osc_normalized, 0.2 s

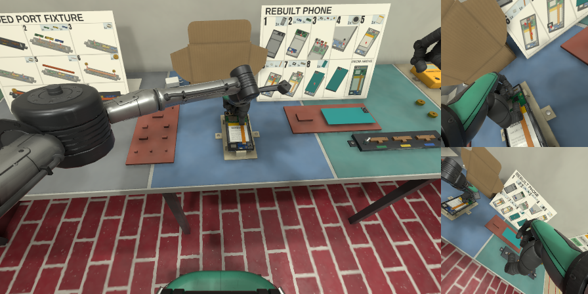R 431 -357 291, -1 0 -100, 98 17 -1, 24, tips 17 20 106, 16 73 108, 6 44 74, -10 40 66, -21 39 59. L 611 -63 28, -5 -1 -100, -100 -7 5, 10, tips 17 -28 106, 18 -64 105, 7 -43 74, -10 -40 66, -22 -40 60. Base. Head 0 45. Camera 136 1 495, 60 0 -80, 0 -100 0

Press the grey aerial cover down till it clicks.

[0.000, 0.000, 0.000, 0.000, 0.000, 0.000, 0.51, 0.000, 0.000, 0.000, 0.000, 0.000, 0.000, 0.000, 0.000, 0.000, 0.000, 0.000, 0.000, 0.000, 0.000, 0.000, -0.004, -0.001, 0.112, 0.000, 0.000, 0.000, 0.70, 0.000, 0.000, 0.000, 0.000, -0.005, 0.007, 0.000, 0.000, 0.000, 0.000, 0.000, 0.000, 0.000, 0.000, 0.000, 0.000, 0.000, 0.000, 0.000, 0.000]
